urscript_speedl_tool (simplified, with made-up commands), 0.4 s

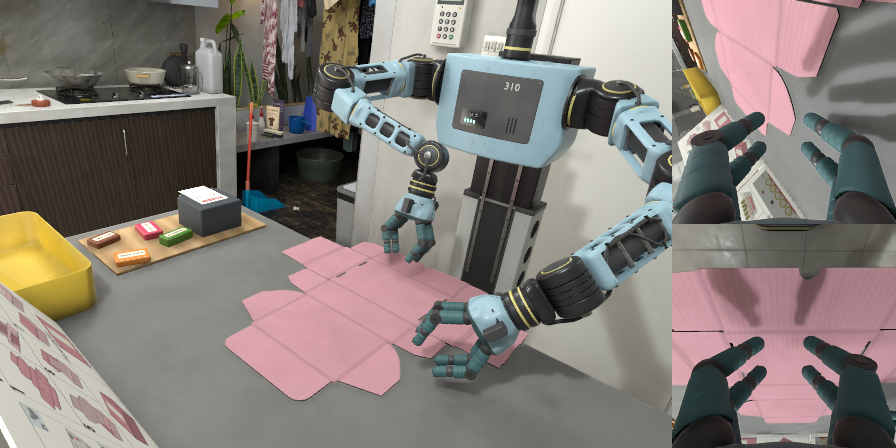R 188 458 907, -19 96 -23, 75 -1 -66, 40, tips 18 -28 131, 19 28 131, -19 28 131, -19 -28 131. L 187 453 567, -74 66 14, 59 73 -34, 40, tips 18 28 131, 19 -28 131, -19 -28 131, -19 28 131. Base. Camera 1334, 3 40 91, 100 -8 0

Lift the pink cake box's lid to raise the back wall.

right: speedl(in_tool([0.020, 0.008, 0.051, 0.03, 0.02, 0.01]), a=5)
right: rq_move(164)
right: set_thumb([0.000, 0.000, 0.000])
right: set_index([0.000, 0.000, 0.000])
right: set_middle([0.000, 0.000, 0.000])
right: set_ring([0.000, 0.000, 0.000])
left: speedl(in_tool([-0.026, 0.016, 0.041, 0.20, -0.03, -0.24]), a=5)
left: rq_move(165)
left: set_thumb([0.000, 0.000, 0.000])
left: set_index([0.000, 0.000, 0.000])
left: set_middle([0.000, 0.000, 0.000])
left: set_ring([0.000, 0.000, 0.000])
set_base([0.000, 0.000, 0.000])
